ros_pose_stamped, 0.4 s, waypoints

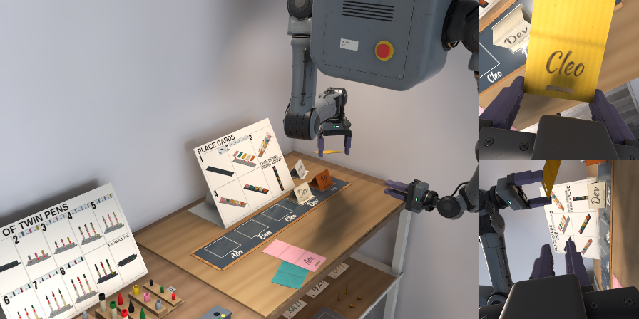R 255 22 183, 0 100 0, 0 0 -100, 20. L 319 279 215, -2 -8 -100, 73 -68 3, 89. Base. Camera -1273 -601 1004, 70 58 -42, 65 -76 1
right_pose: {position: {x: 0.2545, y: 0.0220, z: 0.1829}, orientation: {x: -0.707, y: 0.001, z: -0.002, w: 0.707}}
right_gripper: {position: 0.0197}
left_pose: {position: {x: 0.3192, y: 0.2793, z: 0.2146}, orientation: {x: 0.917, y: 0.396, z: -0.027, w: 0.031}}
left_gripper: {position: 0.0892}
base: {forward: 0.0000, left: 0.0000, turn_left: 0.000}

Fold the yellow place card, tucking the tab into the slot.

right_pose: {position: {x: 0.2548, y: 0.0222, z: 0.1829}, orientation: {x: -0.707, y: 0.002, z: -0.002, w: 0.707}}
left_pose: {position: {x: 0.2320, y: 0.2029, z: 0.2193}, orientation: {x: 0.968, y: 0.248, z: -0.018, w: 0.022}}
left_gripper: {position: 0.0814}
base: {forward: -0.0001, left: 0.0000, turn_left: 0.000}
